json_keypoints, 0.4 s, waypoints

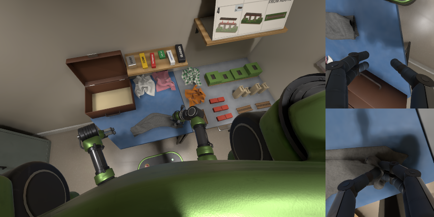R 366 -183 25, 6 6 -100, -45 -89 -8, 0, tips 0 -6 142, 12 7 144, -12 6 144. L 370 270 86, 26 -36 -90, -17 89 -41, 42, tips 0 30 145, 12 -29 147, -12 -29 146. Base. Camera 90 -14 939, 40 -10 -91, -24 -97 0
{"right": {"points": [358.7, -190.3, 144.6, 370.8, -174.1, 25.9, 361.8, -191.9, 24.3], "thumb": [0.0, -5.7, 141.8], "index": [11.5, 7.4, 144.5], "middle": [-11.5, 6.4, 144.0]}, "left": {"points": [338.4, 313.0, 193.7, 364.3, 297.2, 73.5, 375.0, 241.9, 99.0], "thumb": [0.0, 30.1, 145.4], "index": [11.5, -28.8, 146.6], "middle": [-11.5, -28.7, 146.4]}, "base": [0.0, 0.0, 0.000]}

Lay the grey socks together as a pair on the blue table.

{"right": {"points": [357.7, -192.8, 144.4, 369.7, -176.7, 25.7, 360.8, -194.5, 24.0], "thumb": [0.0, 4.3, 137.8], "index": [11.5, -1.6, 141.5], "middle": [-11.5, -1.6, 141.0]}, "left": {"points": [338.5, 313.1, 193.6, 364.4, 297.1, 73.5, 375.1, 242.1, 98.9], "thumb": [0.0, 29.7, 145.4], "index": [11.5, -28.7, 147.0], "middle": [-11.5, -28.2, 146.9]}}
